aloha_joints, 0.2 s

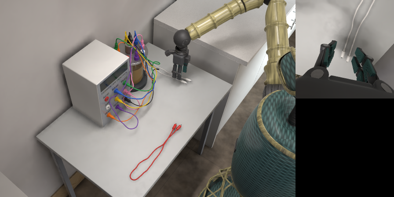R joints 159 62 14 125 -70 -69 -129, 551 -413 68, -5 1 -100, -21 -98 0, 56. Torso joints 460. Base. Camera 357 805 1283, 19 -62 -76, -95 -31 2
[2.773, 1.074, 0.236, 2.176, -1.227, -1.207, -2.252, 0.50, 0.460, 0.000, 0.000, 0.000]

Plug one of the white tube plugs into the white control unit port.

[2.757, 1.078, 0.232, 2.180, -1.244, -1.191, -2.245, 0.50, 0.461, 0.000, 0.000, 0.000]
